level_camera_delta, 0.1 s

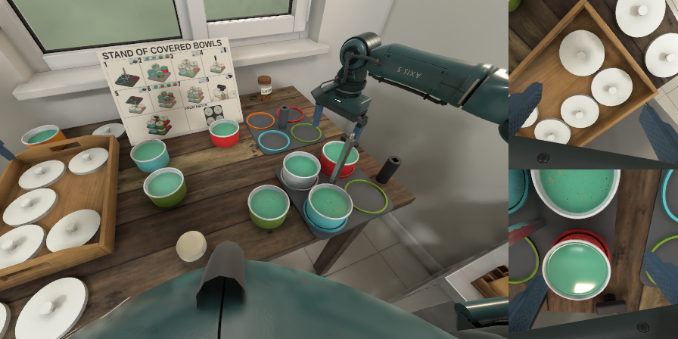R 220 361 469, 1 100 -1, -60 1 80, 110. L -464 245 213, 0 100 0, -54 0 -84, 110. Base. Camera 492, 0 74 67, 100 0 0

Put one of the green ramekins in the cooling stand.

R448504509500500500500 L500500500 B500500500
